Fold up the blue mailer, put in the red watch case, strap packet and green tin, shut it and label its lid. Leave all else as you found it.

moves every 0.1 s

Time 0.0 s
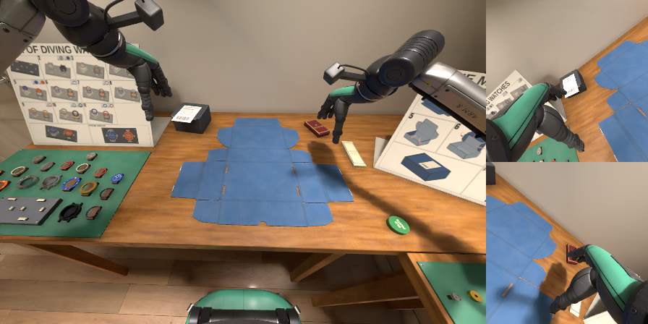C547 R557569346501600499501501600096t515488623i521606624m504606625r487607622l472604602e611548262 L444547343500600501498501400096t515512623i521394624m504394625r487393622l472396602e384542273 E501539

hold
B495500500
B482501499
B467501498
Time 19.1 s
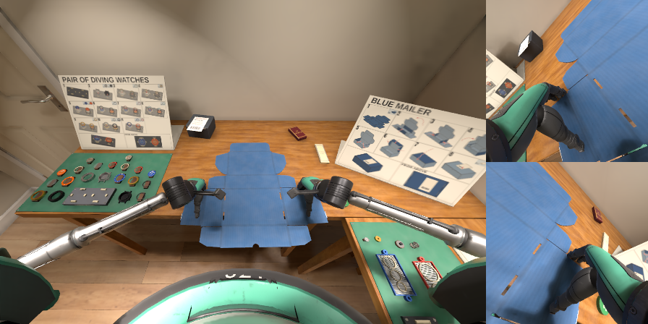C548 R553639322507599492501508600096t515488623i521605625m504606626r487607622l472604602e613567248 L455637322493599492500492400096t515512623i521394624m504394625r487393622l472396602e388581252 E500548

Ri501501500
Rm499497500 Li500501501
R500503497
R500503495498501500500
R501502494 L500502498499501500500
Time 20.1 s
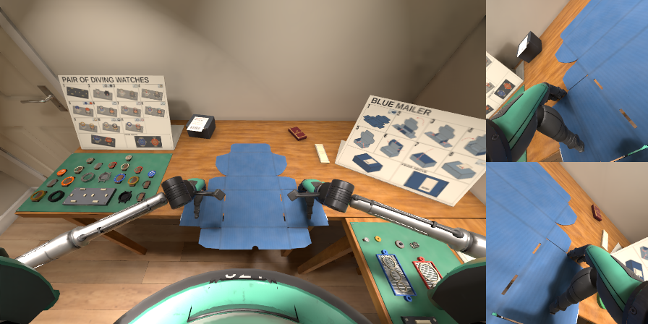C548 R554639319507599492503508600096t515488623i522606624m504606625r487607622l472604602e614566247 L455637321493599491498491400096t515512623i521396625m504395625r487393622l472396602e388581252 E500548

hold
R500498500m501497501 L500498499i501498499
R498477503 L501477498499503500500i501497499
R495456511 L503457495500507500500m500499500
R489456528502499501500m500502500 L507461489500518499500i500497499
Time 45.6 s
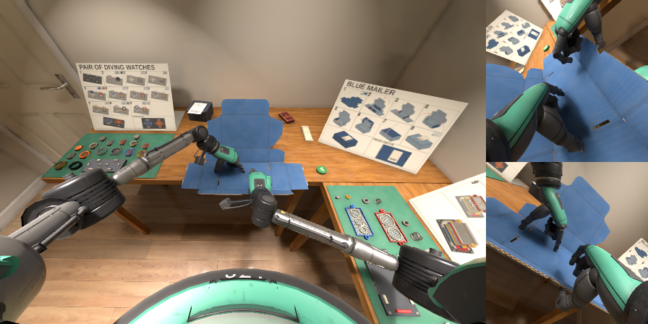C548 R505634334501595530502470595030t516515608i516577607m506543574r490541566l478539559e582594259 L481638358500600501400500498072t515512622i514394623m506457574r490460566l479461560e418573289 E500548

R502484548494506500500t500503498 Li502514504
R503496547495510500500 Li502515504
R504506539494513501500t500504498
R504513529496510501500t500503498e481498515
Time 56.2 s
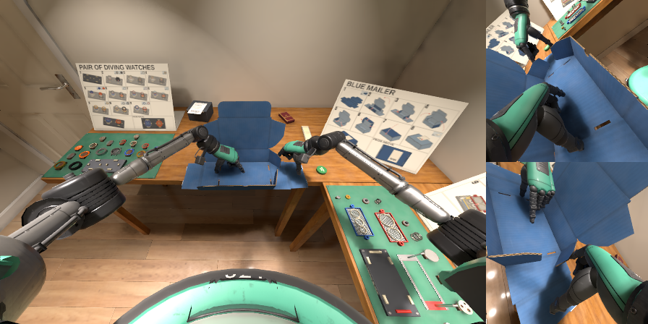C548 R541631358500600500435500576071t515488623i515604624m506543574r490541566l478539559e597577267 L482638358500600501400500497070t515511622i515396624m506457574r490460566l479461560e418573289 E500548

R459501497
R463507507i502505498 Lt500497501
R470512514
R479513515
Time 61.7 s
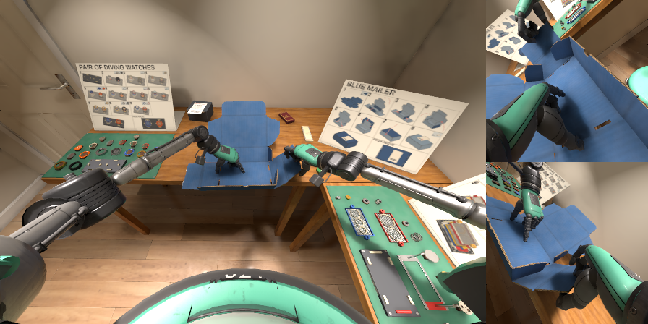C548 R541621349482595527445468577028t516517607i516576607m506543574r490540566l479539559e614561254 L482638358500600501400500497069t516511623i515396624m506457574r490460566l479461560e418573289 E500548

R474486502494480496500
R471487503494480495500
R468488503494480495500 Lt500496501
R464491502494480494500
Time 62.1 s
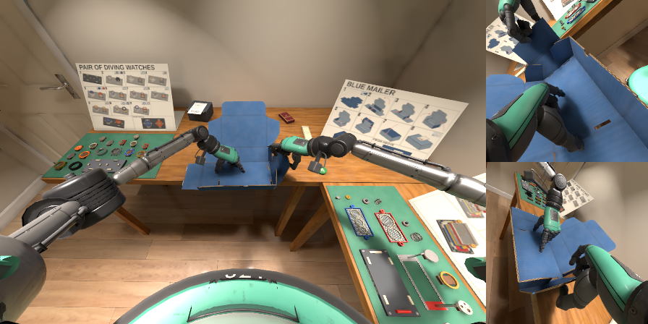C548 R530616349483597515424478561028t516517607i516576607m506543574r490540566l479539559e611557265 L482638358500600501400500497069t516511622i515396624m506457574r490460566l479461560e418573289 E500548

R471494501495483495500
R498501501497492497500 Lt499496501
R526505500499501499500
R540502499499504500500
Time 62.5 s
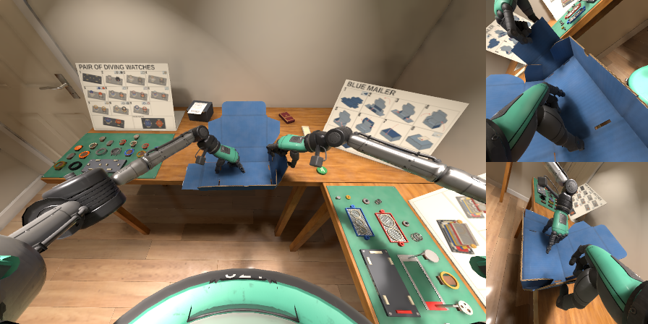C548 R532616348486599510418483554027t516518606i516576607m506543574r490540566l479539560e609558269 L482638358500600501400500497069t516510623i515396624m506457574r490460566l479461560e418573289 E500548

R541493500t501500500
R539485502500501500500
R534485502
R519490502
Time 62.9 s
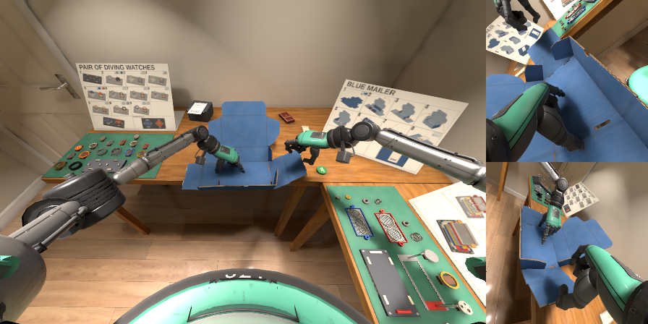C548 R546610348486598511419482555027t516517606i516576607m506543574r490540566l479539559e614553261 L482638358500600501400500497069t516510623i515396624m506457574r490460566l479461560e418573289 E500548

R507497502
hold
R500501502
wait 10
Lt498496501
hold
hold
Lt498497500
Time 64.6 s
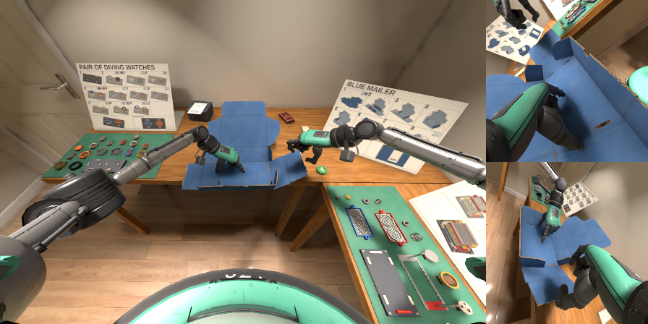C548 R547610348486598510418483555027t516517606i516576607m506543574r490540566l479539560e614553261 L482638358500600501400500497069t515510623i515396624m506457574r490460566l479461560e418573289 E500548

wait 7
Rt500499502i499501503
Rt501495509i498508511
Rt502486515i499519516
Rt499477514i500524512
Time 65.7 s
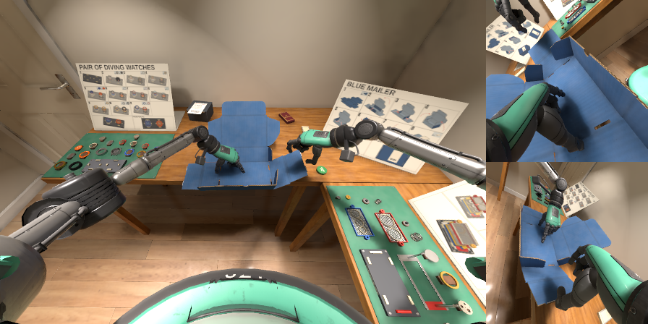C548 R547610348486598510418483555039t518511616i514588620m506543574r490540566l479539559e614553261 L482638358500600501400500497069t515510622i515396624m506457574r490460566l479461560e418573289 E500548

Rt497477507i501517504
Rt500485501i501507499
Rt499494499
Ri500503499
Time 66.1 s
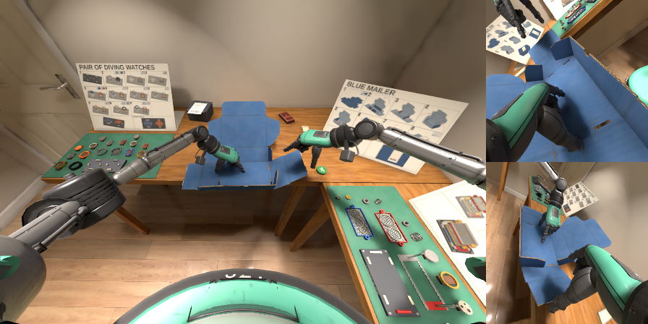C548 R547610348486598510418483555069t516488623i515601625m506543574r490540566l479539559e614553261 L482638358500600501400500497069t515510622i515396624m506457574r490460566l479461560e418573289 E500548

hold
hold
hold
L497497497498500504500e495494502
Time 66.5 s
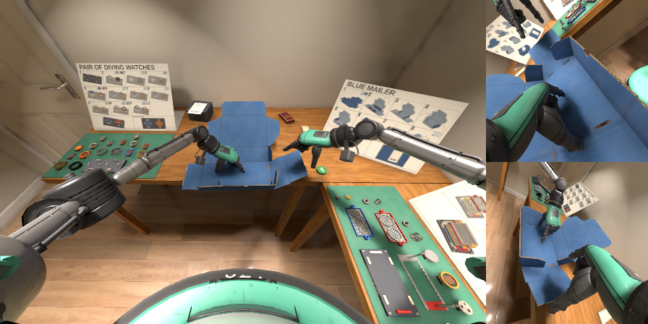C548 R547610348486598510418483555071t515488623i515604624m506543574r490540566l479539560e614553261 L482638358500600501400500497069t515510622i515396624m506457574r490460566l479461560e418573289 E500548

L496478497498497504500
L488460494499489504500t500501501
R496499500500498499500t500502501i500497501 L479449486500481504500t501504500i499494498
R482497502498488495500t500508501i500492501 L470449477499473504500i497488497
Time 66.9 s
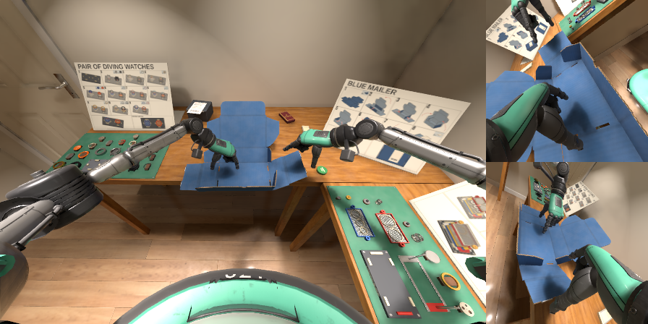C549 R546610348486599510418483555070t515488623i515604624m506543574r490540566l479539560e614553260 L477625354495600499402495483064t514510623i519406627m506457574r490460566l479461559e406568285 E500548

R464496506496477489500t500511501i500489501 L468455470498469504500i497488497
R452496510495470486500t500505502i500498501 L471468467496467504500i498494498
R447499511496470486500t500510503i500492501m500500498r500500498l500500499e452503556 L476481465495466505500
R442505510497476489500t500499500i500500499m500501500r500501500l501500500e449501550 L481491462494465505500
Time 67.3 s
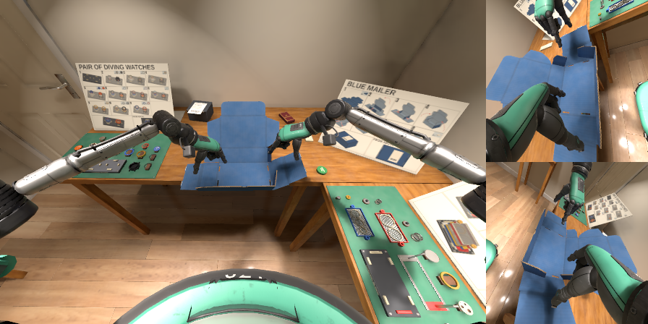C548 R531609351500600501402500522055t515498626i515594627m506543574r490540566l479539559e600556279 L466611341491599493419489442070t515512623i516396624m506457574r490460566l479461559e388561275 E500548

R439514507498484492500t500498498i500503498m500500501r500500501 L484496459493465505500
R449532503499492496500t500496498m500500501r500500501l500500501 L485498458493466504500e483491481
R466548501500497499500t500501499 L485498458494466504500
R484562500t500504500i500505498 L485499458494465505500
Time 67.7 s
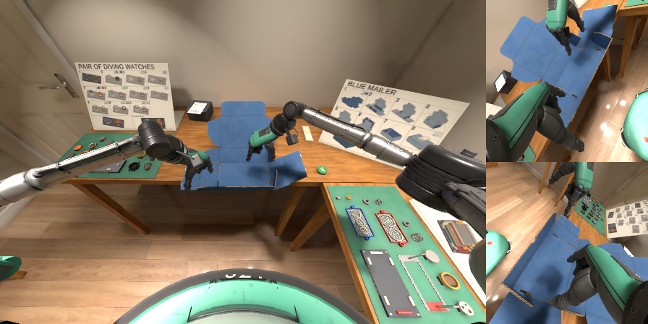C548 R511620354508600499400508506056t515498624i515593627m506544574r490540566l479539560e582560291 L459610324493598481455480413070t515512623i516397625m506457574r490460566l479461559e380557266 E500548

R495564500 L486500461493467505500
R501551501t500508501i500501500m500500499r500500499l500500499 L491500476495479503500
R502531501t500520500i500487501m500500497r500500497l501500497 L496500490
R501513500t500499500i500504498m500500501r499500500l501500500 L499500499499499501500
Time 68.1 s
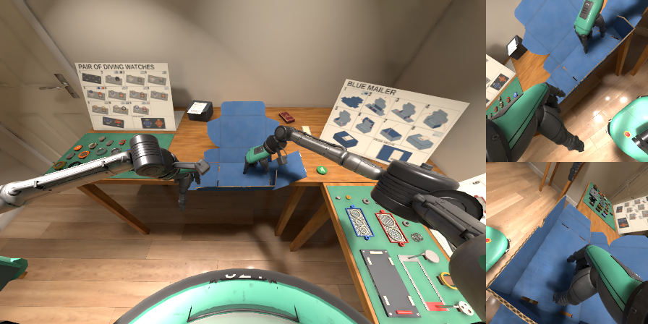C548 R509639354506600499400506506044t515509625i516592628m506544573r490540565l479539559e575568290 L455610313496596473485473405070t515512623i516397625m506457574r490460566l479461559e377556262 E500548

R503509499m500500501r500500501
Ri500503498
Rt500499500i500501500
R501508500t500513500i500489501m500500498r500500498l500500499
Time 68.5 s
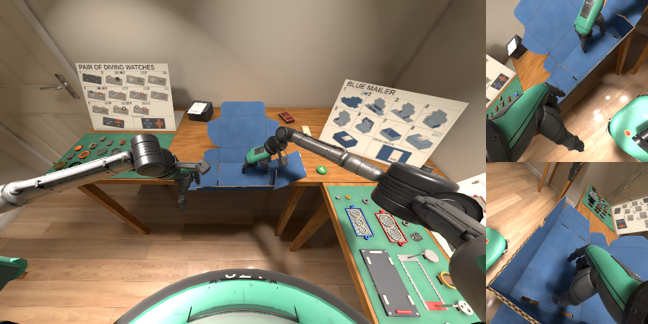C548 R509639354505600500400505506051t515502625i515594626m506544574r490540566l479539560e576569290 L455610313496596473485473405070t515512623i516396624m506457574r490460566l479461559e377556263 E500548

Rt501523499i501479501m500500497r500500497l500500497
Rt501517499i501481501m500500497r500500497l501500497
Rt499487499i500502499m500500502r500500502l500500501
Rt499480500r500500502l500500502 L500501502
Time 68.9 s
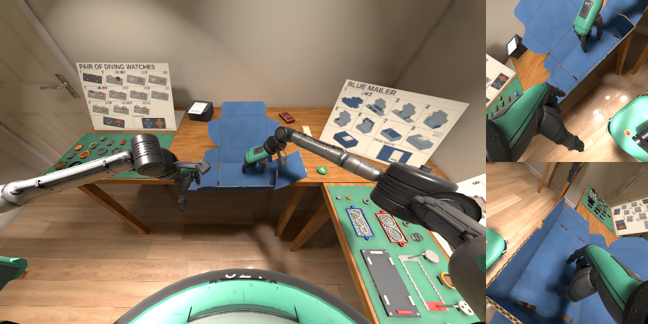C548 R508639354504600500400504506029t516521624i515588627m506544571r490540563l479539557e576569290 L455610314496596473485473405070t515512623i516396624m506457574r490460566l479461559e378556263 E500548

Ri499505499r500500502
Rl500500501
L500500501
hold
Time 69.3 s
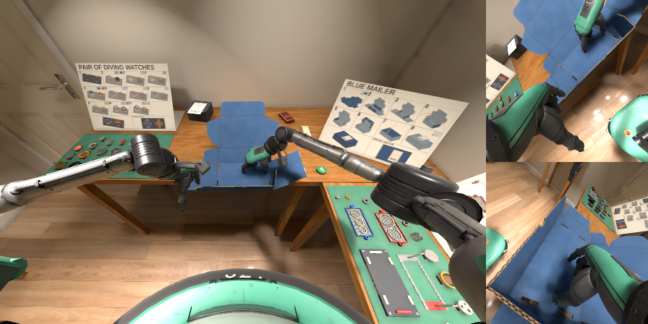C548 R509639354505600500400505506052t515501624i515594625m506544574r490540566l479539559e575569290 L455610314495596473485473405071t515512623i516396624m506457574r490460566l479461559e377556263 E500548

hold
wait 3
Ri500499500
hold
L499503500
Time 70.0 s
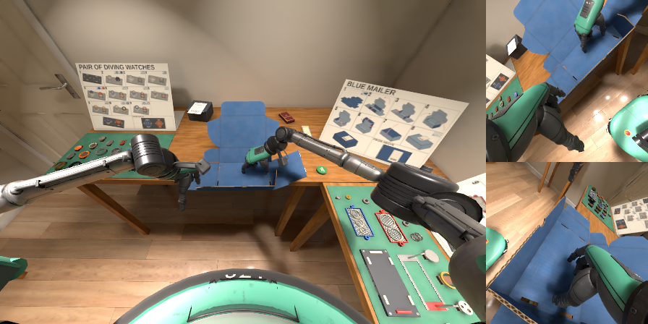C548 R509639354505600500400505506052t515501624i515593625m506544574r490540566l479539559e576569290 L455610314496596473485473405071t515512623i516396624m506457574r490460566l479461559e378557263 E500548

L497514494
L495528488501500500500
Ri499499500 L495539490502500499500
L498541498503500499500
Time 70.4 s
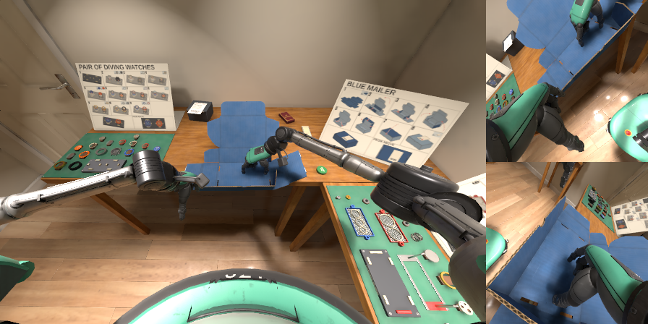C548 R509639354505600500400505506052t515501624i515593625m506544574r490540566l479539559e576569290 L454619310496597474485474405071t515512623i516396624m506457574r490460566l479461559e376558259 E500548

L500527515
Ri500498501 L502510531
L506498540e514506522
L511496538
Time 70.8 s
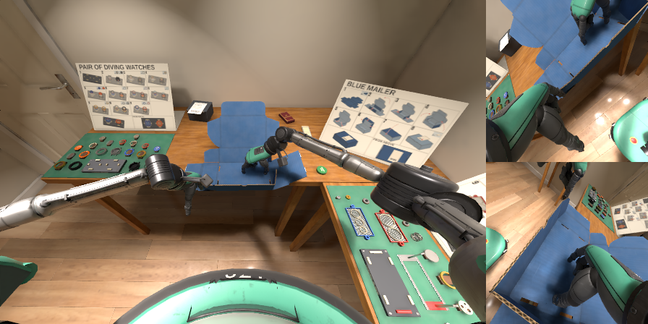C548 R509639354505600500400505506052t515501624i515593625m506544574r490540566l479539559e576569290 L455626320496597476485475404070t515512623i515397625m506457574r490460566l479461559e380562263 E500548

L520495531i500497499
L529495524
L536497511i500496498
L538500500i500496499
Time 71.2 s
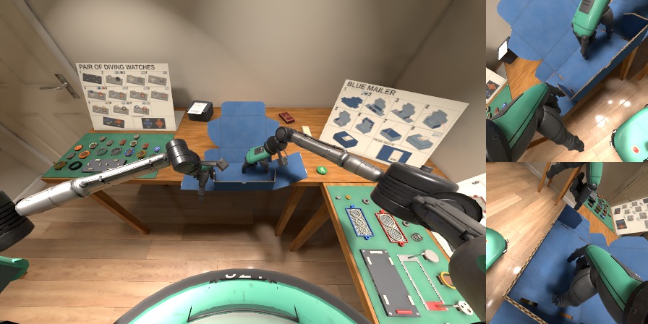C548 R509639354505600500400505506052t515501624i515592625m506544574r490540566l479539559e576569290 L465624329496597476485475404071t515512623i515395624m506457574r490460566l479461559e389567273 E500548

L533504490
L527506485
L519509483i501499500
Ri499498500 L514509488501501500500i502500500
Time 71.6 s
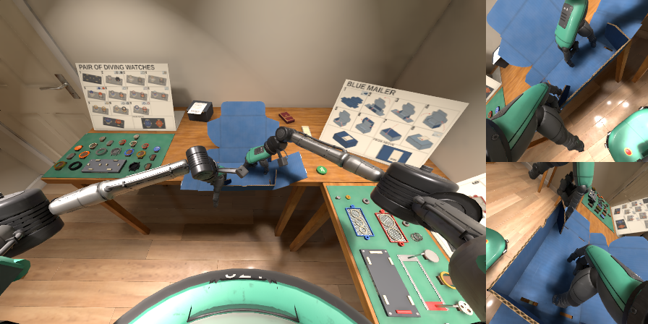C548 R509639354505600500400505506052t515501624i515593625m506544574r490540566l479539559e576569290 L476626324496597476485476404073t515512623i514391622m506457574r490460566l479461559e396572276 E500548

L508506511504500499500i502501501e506501505
L505502536507500499500i501502501
L502499547509500499500i501502501
L501498544509500498500i500502501
